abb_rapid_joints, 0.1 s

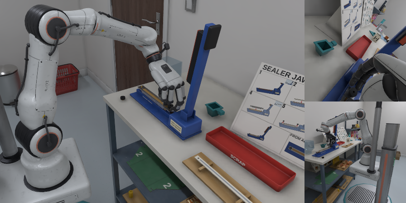R joints -21 10 103 -64 87 81, 584 54 77, 0 0 -100, 31 -95 0, 32, tips 21 40 176, 34 93 178, 9 92 178, -14 57 93, -30 56 85. Torso joints 354. Base. Camera 98 -782 670, 37 77 -52, 90 -43 1
MoveAbsJ [-20.7,10.2,103.4,-64.5,86.7,81.5], vmax, fine, tool0;
g_MoveTo 31.6;
Set_thumb [21.2,39.9,176.2];
Set_index [33.7,93.1,177.9];
Set_middle [8.8,92.4,177.9];
Set_ring [-14.1,57.1,93.5];
Set_little [-30.4,55.5,84.5];
Set_torso [354.3];
Set_base [0.0,0.0,0.0];

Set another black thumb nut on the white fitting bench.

MoveAbsJ [-20.7,10.3,103.4,-64.5,86.6,81.5], vmax, fine, tool0;
g_MoveTo 15.2;
Set_thumb [21.1,47.8,176.2];
Set_index [33.7,86.2,177.5];
Set_middle [8.8,86.2,177.4];
Set_ring [-14.2,57.0,93.0];
Set_little [-29.8,55.2,84.1];
Set_base [0.0,-0.1,0.0];
